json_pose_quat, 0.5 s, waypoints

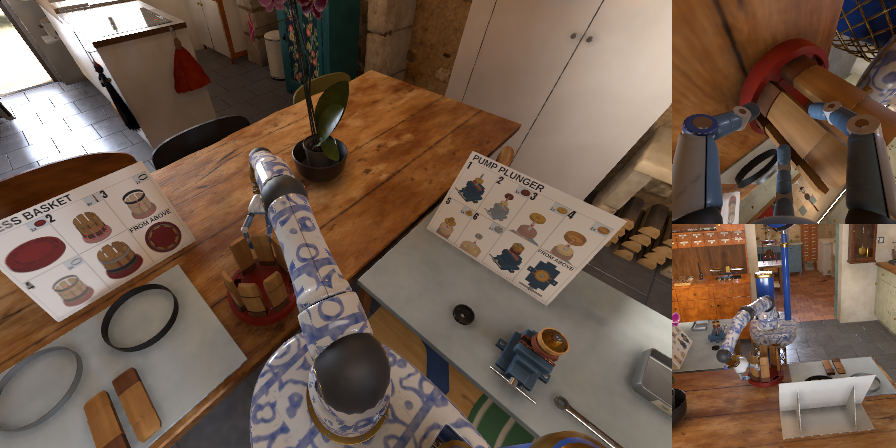R 523 -121 883, -52 47 -71, -50 50 71, 64, tips 0 -39 146, 35 20 146, -34 20 146. Base. Camera -5 96 1585, 46 -46 -76, -70 -71 0
{"arm": {"position": [0.523, -0.121, 0.883], "rotation": [0.161, 0.360, -0.851, -0.346], "gripper": 0.064, "thumb": [0.000, -0.039, 0.146], "index": [0.035, 0.020, 0.146], "middle": [-0.034, 0.020, 0.146]}, "base": [0.000, 0.000, 0.000]}

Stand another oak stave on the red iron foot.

{"arm": {"position": [0.548, -0.131, 0.945], "rotation": [0.155, 0.406, -0.865, -0.253], "thumb": [0.000, -0.039, 0.147], "index": [0.035, 0.021, 0.147], "middle": [-0.035, 0.020, 0.147]}}
